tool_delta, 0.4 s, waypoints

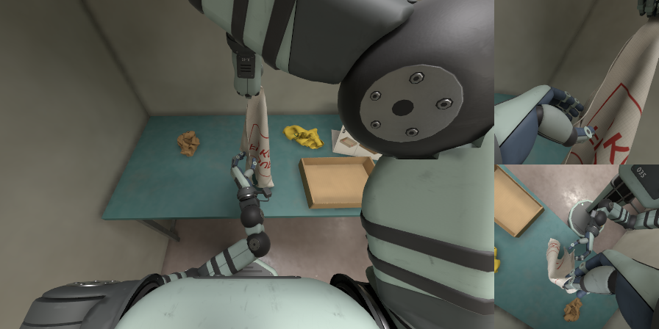R 18 227 391, 10 67 73, -7 74 -67, 0, tips 14 37 105, 19 46 107, 3 39 105, -11 38 102. L 5 466 353, 41 3 91, 88 25 -40, 28, tips 13 -19 104, 18 -60 105, 3 -60 105, -11 -60 102. Base. Head 0 55. Camera 1546, 0 82 57, 100 0 0

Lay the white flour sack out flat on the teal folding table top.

R501500500500500500500t507546467i495469481m502487491r500500500 L502497506500500500500t500499500i500501500m500500500r500500500 B500500500
